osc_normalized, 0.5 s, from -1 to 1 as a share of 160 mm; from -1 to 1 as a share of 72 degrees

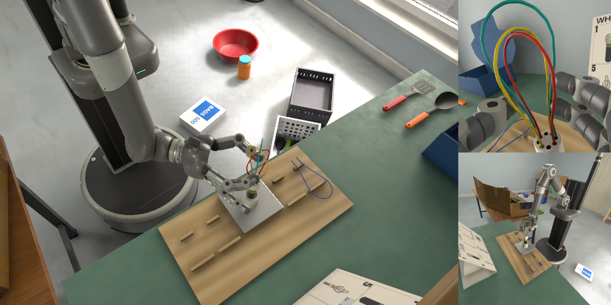R 673 123 207, 79 61 -2, 58 -75 -31, 34, tips 0 -30 175, 30 27 178, 0 28 178, -30 98 175. Base. Camera 930 -173 841, -43 36 -83, 62 78 2

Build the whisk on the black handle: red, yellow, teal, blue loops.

[0.000, 0.003, -0.058, 0.000, 0.000, 0.000, 0.74, 0.000, 0.000, 0.000, 0.000, 0.000, 0.000, 0.000, 0.000, 0.000, 0.000, 0.000, 0.000, 0.000, 0.000, 0.000]
